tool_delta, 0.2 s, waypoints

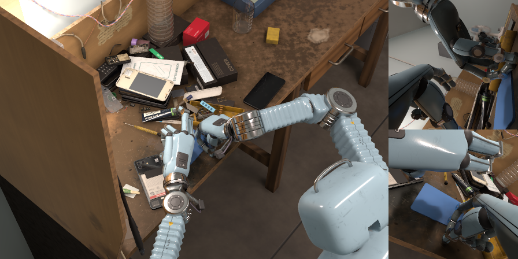R 50 1372 994, 13 98 -16, -62 20 76, 0, tips 23 77 127, 24 92 125, 5 62 78, -10 58 73, -21 58 67. L -59 1300 989, -47 57 67, -32 60 -74, 108, tips 14 -29 126, 25 -155 128, 6 -155 127, -9 -63 72, -21 -61 62. Camera 2145, 0 79 61, 100 0 0

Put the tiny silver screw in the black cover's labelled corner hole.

R500499500500501498500t500500500i500500500m500500501r500500501l501500500 L500500500t500500500r500500500l501500500
